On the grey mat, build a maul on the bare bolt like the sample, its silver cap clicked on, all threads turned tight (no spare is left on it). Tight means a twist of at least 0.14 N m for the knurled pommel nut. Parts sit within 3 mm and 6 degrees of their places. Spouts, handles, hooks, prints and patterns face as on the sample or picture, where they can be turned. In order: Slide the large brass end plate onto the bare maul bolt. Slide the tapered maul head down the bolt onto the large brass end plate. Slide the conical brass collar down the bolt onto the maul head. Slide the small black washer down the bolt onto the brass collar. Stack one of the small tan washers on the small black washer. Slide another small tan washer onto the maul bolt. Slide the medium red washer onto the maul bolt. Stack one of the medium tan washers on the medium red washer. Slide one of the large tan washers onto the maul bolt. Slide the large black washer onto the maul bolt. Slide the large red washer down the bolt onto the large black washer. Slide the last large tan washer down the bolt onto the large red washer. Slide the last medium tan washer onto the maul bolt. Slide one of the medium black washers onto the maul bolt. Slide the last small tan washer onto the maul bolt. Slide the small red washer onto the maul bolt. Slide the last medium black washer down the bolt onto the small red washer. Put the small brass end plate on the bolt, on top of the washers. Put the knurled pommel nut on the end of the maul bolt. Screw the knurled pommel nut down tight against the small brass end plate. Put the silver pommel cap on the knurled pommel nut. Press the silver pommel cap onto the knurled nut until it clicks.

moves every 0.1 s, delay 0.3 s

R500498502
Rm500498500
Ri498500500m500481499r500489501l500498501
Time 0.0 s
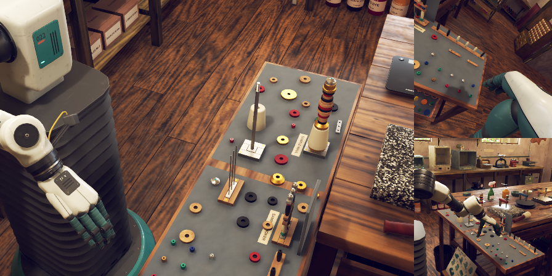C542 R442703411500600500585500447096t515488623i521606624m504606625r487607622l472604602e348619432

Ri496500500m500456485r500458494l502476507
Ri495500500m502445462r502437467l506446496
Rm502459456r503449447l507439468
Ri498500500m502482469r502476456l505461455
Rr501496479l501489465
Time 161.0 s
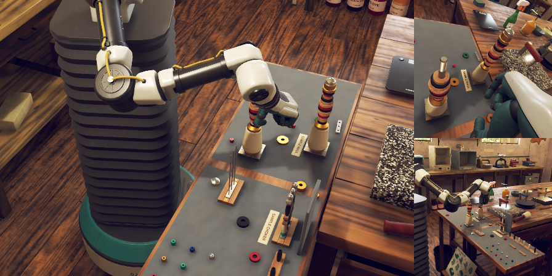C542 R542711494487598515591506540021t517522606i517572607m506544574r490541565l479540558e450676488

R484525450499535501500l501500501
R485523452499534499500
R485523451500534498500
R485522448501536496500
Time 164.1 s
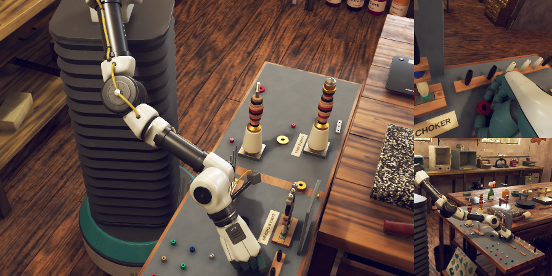C542 R532756427530595513541500409015t517526606i517568607m506544574r490540566l479539560e451689498

Rt500501499i500498499m500500499r500500499l500500499
R499494502t500503499i500497498m500500497r500500497l500500497
R499486502
R499473505500498501500t501504500i501496499m500500497r500500497
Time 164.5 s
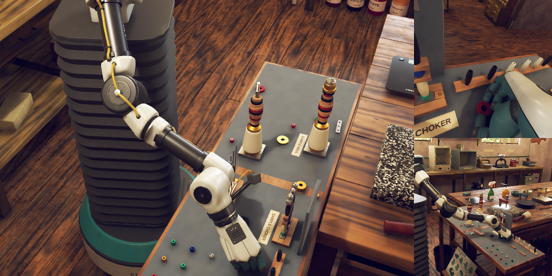C542 R532756427530595513541500409012t517527606i518564608m506544574r490540566l479539560e451689498

R499463511500493502500t500502499i500497499m500500497r500500497l501500498
R499457524500485504500t500501499m500500497l500500498
R499458539501476507500t500502499m500500497r500501498l500501498
R501460551502470509500i501496499r500501498l500501498
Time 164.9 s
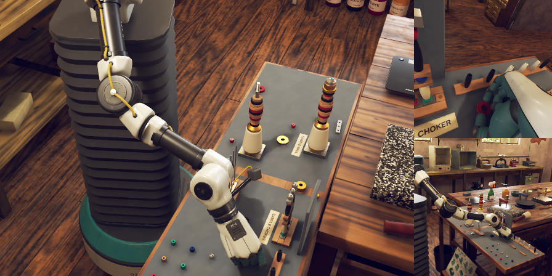C542 R532752427529595513541500409011t517528606i518564607m506544571r490540563l479539557e447687496

R504462557502466509500m500501498
R507464559502466508500t500503498i501495498m500501498r500501498l500501498
R509465559503466506500m500501498
R510464559503466504500m500500498r500501498
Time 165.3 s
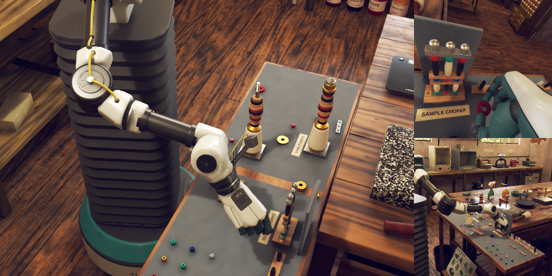C542 R531736441516597520566505425011t518528607i518564608m506544567r490541560l479540554e435673485

R510463557503466502500l500500499
R509461558504466500500
R507461557505467498500
R505461557505467496500
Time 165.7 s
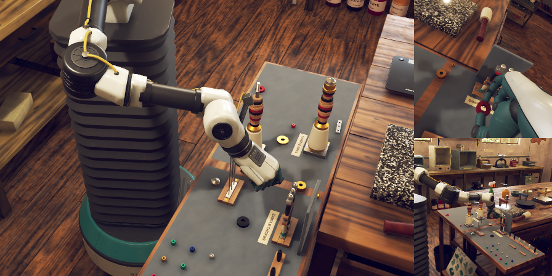C542 R534723464496597526592513462011t518529606i518564608m506545565r490542558l478541552e435656479

R503461557506468495500m500500499r499501499
R501462556506468495500
R499463554506469494500
R499469545505474494500
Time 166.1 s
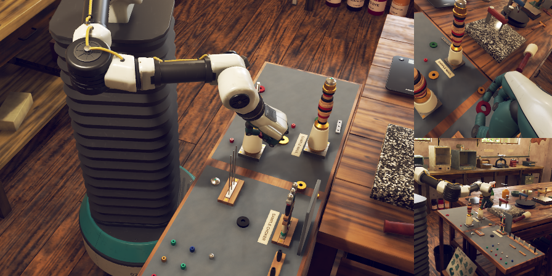C542 R536708487486595526599513508011t518529606i518564608m506544564r490542557l478541552e439654479

R499476533504481495500
R499485520503489497500
Rt499501499i500496499m500500501
R500497503t499500499i500497499m500500502r500499502l501500501
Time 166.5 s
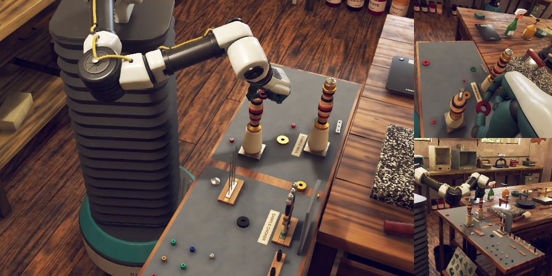C542 R536694507482595526588503548011t518529606i518564608m507544563r490543557l478541552e446662481

Rm500500503l501499502
Rm500500503r500499503
Rl500499502
hold
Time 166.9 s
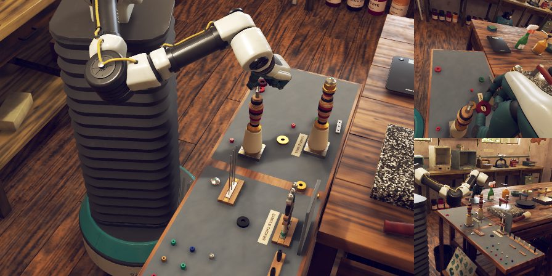C542 R536691512482595527583500556011t517528606i518564608m507544564r490542557l478541552e448664482

R500499501
hold
R500500501
R500499501
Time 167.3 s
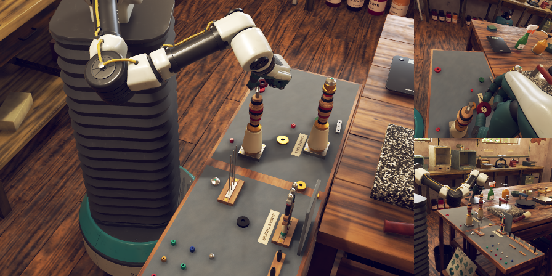C542 R536691512482595527583500556011t517528606i518564608m506544567r490541560l478540554e448664482

hold
hold
R498499508498500505500
R496499515496500510500
R497500517494500515500
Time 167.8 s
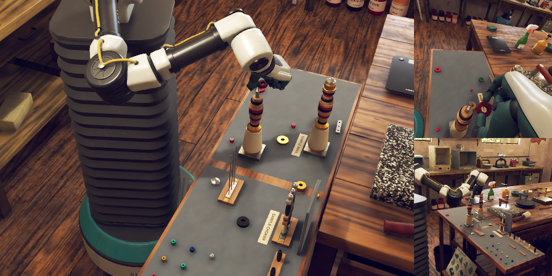C542 R536691512482595527583500556011t517528606i518564608m506544567r490541560l478540555e448664483

R498501514493500516500
R500503510494500512500
R500504506496499507500t500502499
R499505502t500501500
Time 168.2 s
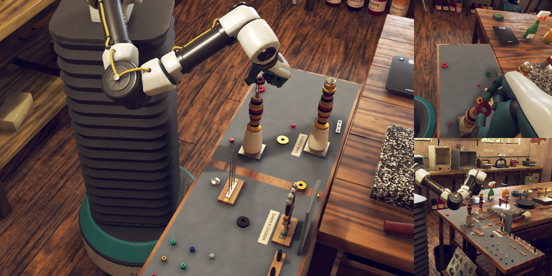C542 R534691517468592522582515556011t517528606i518564608m506544567r490541560l478540555e456673488

R498506501
R498506501500500500500m500499501l501500500
R499508502t500501499
R500515502
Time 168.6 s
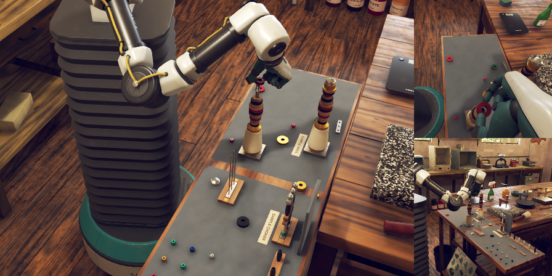C542 R534693518460590517580525555011t517528606i518564608m506544567r490541560l478540555e465681496

R500521501
R499521501
R499517501
R499509501t500501500i500499500
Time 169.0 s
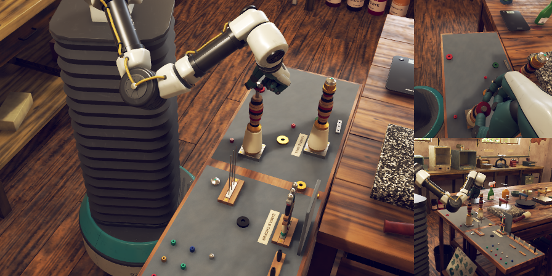C542 R534698518460590518580525555011t517528607i518564608m507543568r490541560l479540555e464683497

Rt500499500i500501500
Rt500496500i500504500
Rt499495500i499505500
Rt499497500i499505500m500500501r500500501l500500501
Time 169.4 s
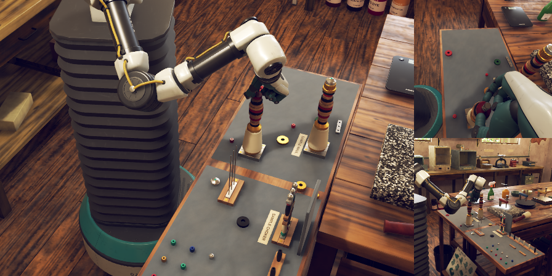C542 R534705518459590518579525555010t517528607i518563608m507543568r490541560l479540555e462686499

Rm500500503r500499503l500500502
Rt500501500m500500505r500499504l500500503
Rr500499503l500500502
Rm500500503r500500502l500500502
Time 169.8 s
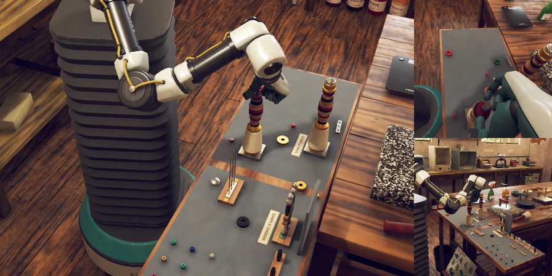C542 R534705518460590518580525555018t516523607i517569608m506543569r490541561l478540555e461686499

Rr500500502
hold
Rl501500501
hold
Rl501499501
hold
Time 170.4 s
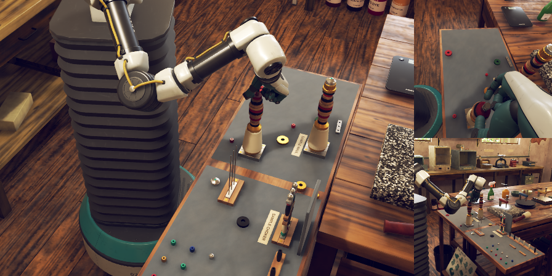C542 R534705518460590517580525555017t517524607i517570608m506543574r490540566l479540559e461686499

R503496497t500494500i500505500
R508493489
R512495475500501499500
R513502459499504498500
R508512448498507496500
R499521444497510494500
R491528445497511492500
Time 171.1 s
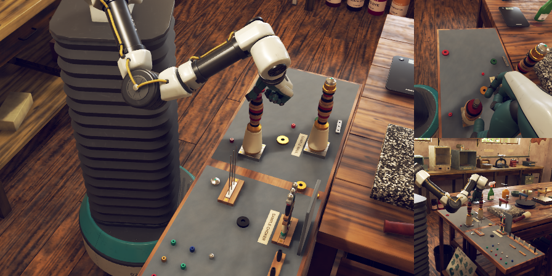C542 R536704515460590518580525555024t517519607i517574608m506543574r490540566l479539559e465685499

R487531445497512491500
R485533447497513491500
R483535449497513491500
R482537451496514491500
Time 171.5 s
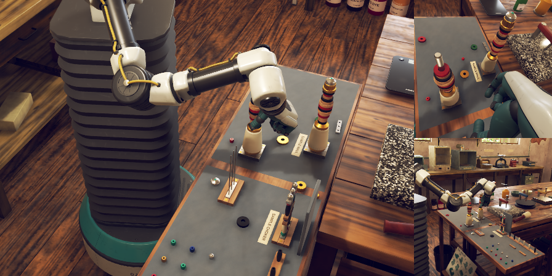C542 R538712491469593520588520544025t517519607i517575608m506543574r490540566l479539559e458678492

R481537453496514491500
R480539457496514492500
R481541463496513493500
R486539474497510494500
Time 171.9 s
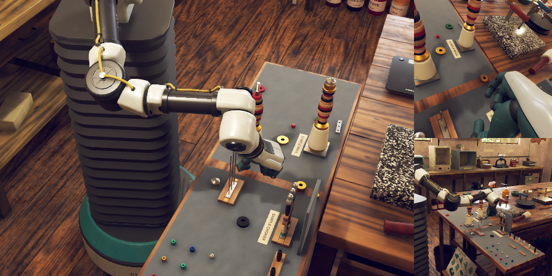C542 R532727469484597521596510526025t517519607i517575608m506543574r490540566l479539559e445671485

R493530488
R498518498
R500507502
hold
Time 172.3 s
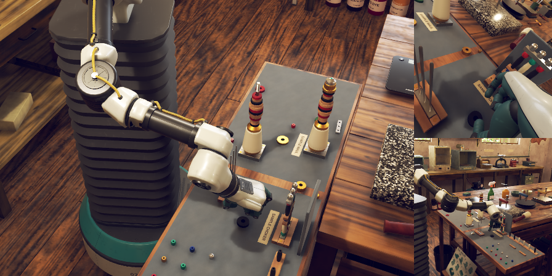C542 R525744454497598518600501509025t517519607i517575608m506543574r490540566l479539559e441673485

hold
hold
R500506502500501500500
R500514503
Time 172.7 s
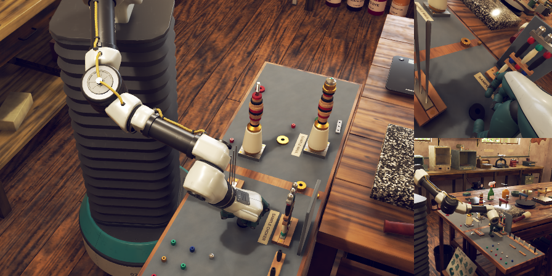C542 R525749453499598517600500508025t517519607i517575608m506543574r490540566l479539559e442676488

R500516503
R500511502
R499506501
R499503501t500505500i500495500
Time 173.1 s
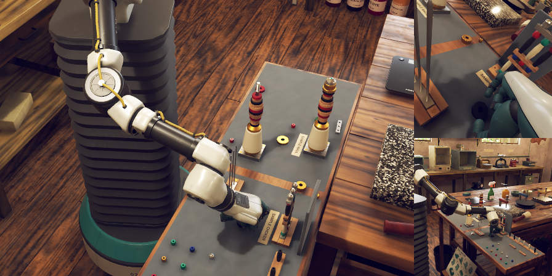C542 R525753453499598518600500507025t517519607i517575608m506543574r490540566l479539559e444678489

R499501501
Ri500495500
Ri500495500
Ri501495500
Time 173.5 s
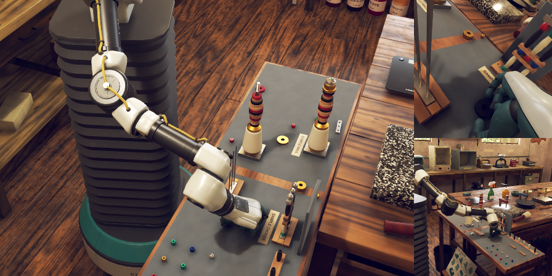C542 R525756453499598518600500507024t517519607i517574608m506543574r490540566l479539559e446681491

Rt500503500i500495500
Rt500501500i500499500
R500500502t500502499i500498499l500500499
R500495502t500504499i501496498m500500497r500500497l500500497
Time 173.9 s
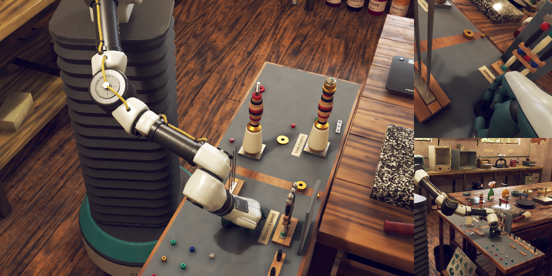C542 R525756453499598517600500507017t517523607i517566608m506543574r490540566l479539559e446681491

R500485501l501500497
R502469505500498500500t500504499i501495498m500500497r500500497
R505455515500494501500t500502499i500496499m500500497r500500497l501501498
R510447527501489501500t500501499m500500497l500500498
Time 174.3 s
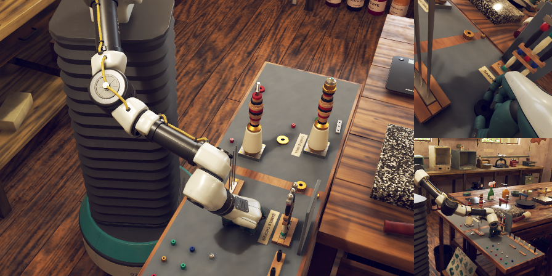C542 R525756453499598518600500507015t517524606i517566608m507543572r490540564l479539558e446681491

R514446538501485502500t500502499m500500497r500501498l500501498
R516448545501483502500i501495498r500501498
R516450549501482502500m500501498l500501499
R515451551501482501500t500503498i501494498m500501498r500501498l500501498
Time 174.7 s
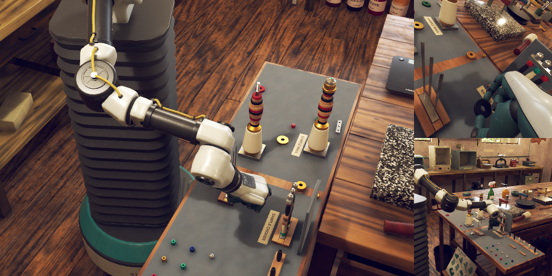C542 R528738460496598517598501518015t517525607i517566608m507543568r490540561l479539555e440671485

R512452553501482500500m500501498r500501498
R510453553501483500500m500501498l500501498
R507454553501484500500r500501498
R506455554501484499500
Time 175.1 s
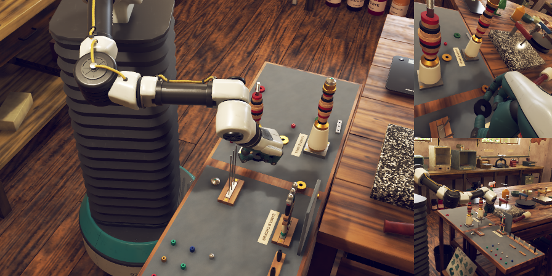C542 R534721477490598516592503539015t517525607i517566608m507544566r490541559l479541553e441665482

R504457552501485498500i501495498
R503463544500488498500i501494498
R501472532500491498500
R500483519t500501499i501495498
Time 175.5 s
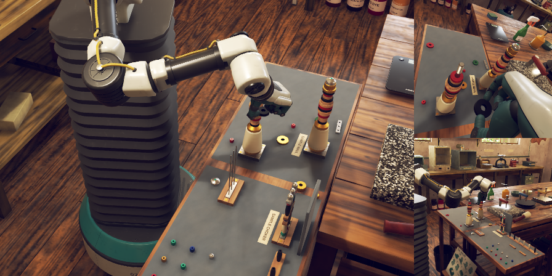C542 R537701500487598514579502561015t517525607i517566608m507545564r490542557l478542552e446666483

R500493508501498499500t499500499i500496498m500499501r500500501l501499501
Rm500499502r500500502l501499502
R500499501
Rm500500502r500499502l500499502
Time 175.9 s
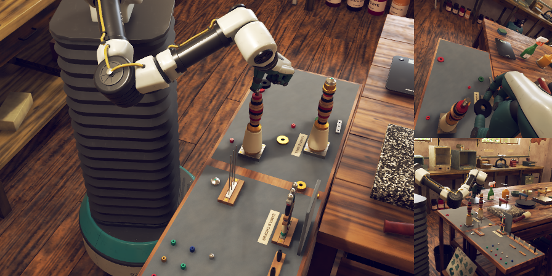C542 R538691511488599512572500569015t518525607i517566608m507545564r490542557l478542552e452669485

R499498503
R496498509
R492499516
R492500517
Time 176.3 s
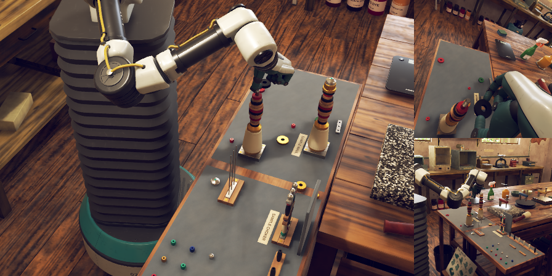C542 R538691512488599513572500570016t517524606i517566608m507544567r490541559l479540554e452669485

R493502514
R496504508
R499506504
R500507502
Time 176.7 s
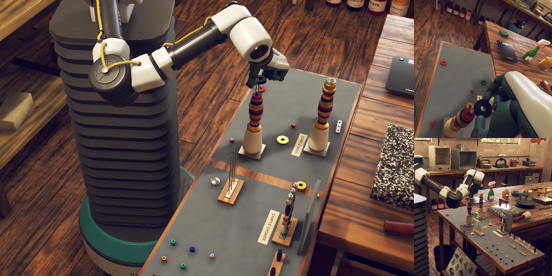C542 R535692517488599513572500570016t517524606i517566608m507544567r490541560l479540554e450668484

R500508501
R500511501
R500515501
R500518502
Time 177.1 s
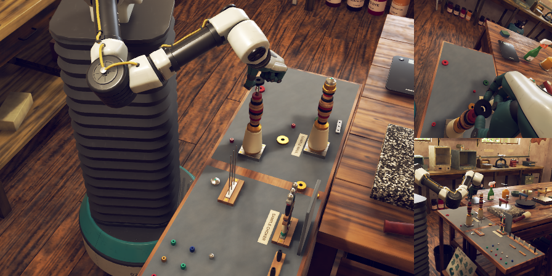C542 R534695518488598513572500570016t517524606i517566608m507544567r490541560l479540554e448668484

R500518502i500497499m500500501
R500510501t500501500i500499500m500500501
R500502501t500499500i500501500m500500499
Rt500496500i500503500m500500499
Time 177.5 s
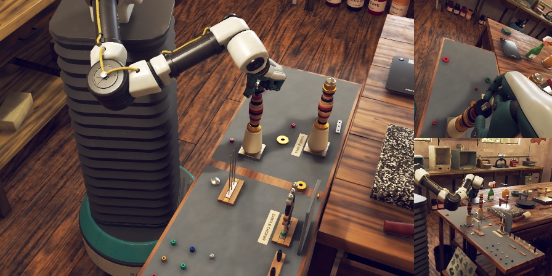C542 R534701518488598513572500570016t517524606i517566608m507544567r490541560l479540554e447672486

Rt499495501i499504500
Rt499496500
Rt500500499i500504500m500499503r500500502l500500502
Rm500499505r500500503
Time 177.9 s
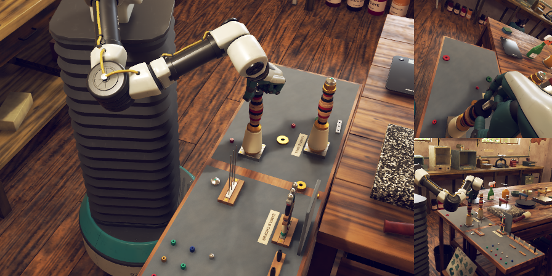C542 R534703518488599513572500570018t517523607i517568608m507544567r490541560l479540554e447673486

R504497497t500498500i499505500m500500506r500500503
R511494489l500500502
R521494484499503501500r500500502
R530498483497510503500m500500501l500500502
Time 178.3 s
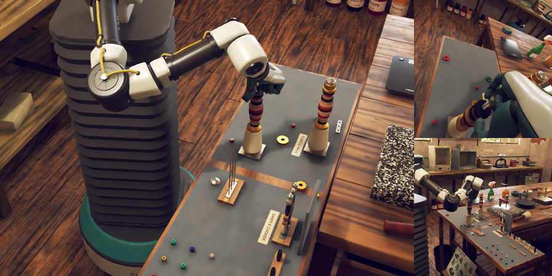C542 R534703518488599513572500570022t516521606i517573608m507543571r490541562l478540556e447673486

R532504489495518504500r500500502
R529509497494523504500
R523513503493525504500r500499501l501500501
R518515506493526503500l501499501
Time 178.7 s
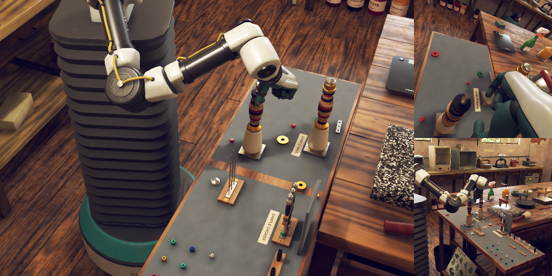C542 R544702511487598512578503563027t516518607i516576608m507544574r490541564l478540558e456680492

R514515508493526502500
R512516509493526502500
R510517510494526502500
R508517511494526501500
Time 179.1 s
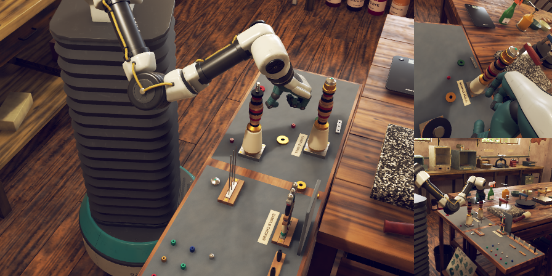C542 R553708512485598509594512532027t516518607i516576608m507544574r490540566l479539559e466691506

R505518512494525501500
R502519514494525500500
R501521515494525499500
R500523516494525499500
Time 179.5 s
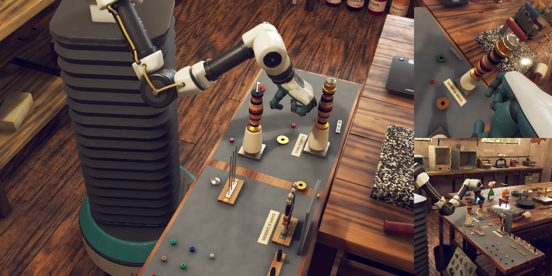C542 R557715515485599507599515496027t516518607i516576608m507544574r490540566l479539559e471701522

R499528518494526498500
R498534520494527496500
R497540520495525493500
R496544519496523492500
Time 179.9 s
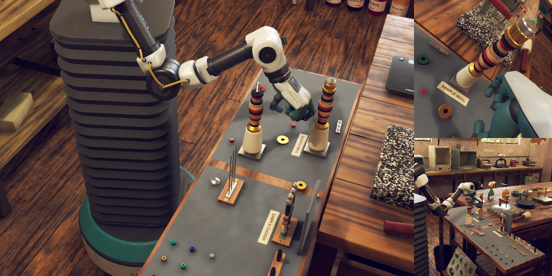C542 R558723520487599505593514465027t516518607i516576608m507544574r490540566l479539559e472708541

R496541514497517493500
R497533508498509496500
R499521502499503498500
R500508500
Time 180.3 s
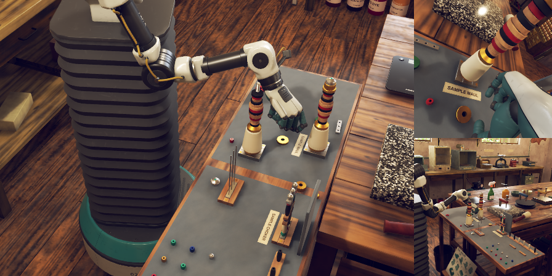C542 R557742528497600501573503432027t516518607i516576608m507544574r490540566l479539559e466712559

hold
hold
R499506502
R499514502
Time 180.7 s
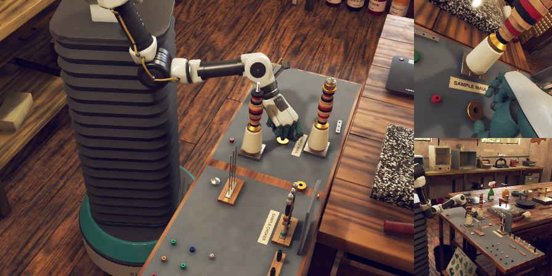C542 R557750529500600500570500428027t516518607i516576608m507544574r490540566l479539559e462713563

R499516501
R500511500
R500506500
R500503501t501505500i501495500
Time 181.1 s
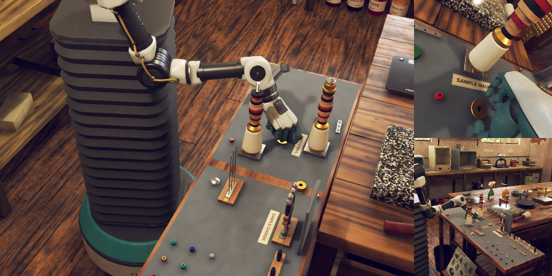C542 R557753529500600500570500428027t516518607i516576608m507544574r490540566l479539559e462714563

R500501501
R499501501i501495500
Rt500502500i500495500
Ri500495500
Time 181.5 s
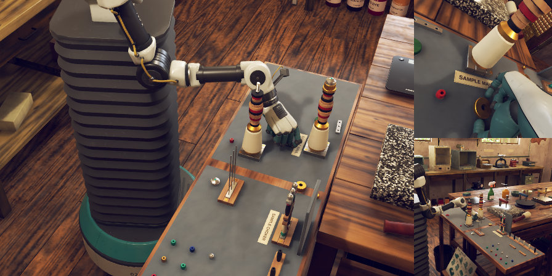C542 R557756529500600500570500428024t516520607i516574608m507544574r490540566l479539559e462714562

Rt500501500i500495500
Rt500500499i500499500
Rt500504498i501496498m500500498r500500499l500500499
R499495501t500508497i501493497m500500497r500500497l500500497
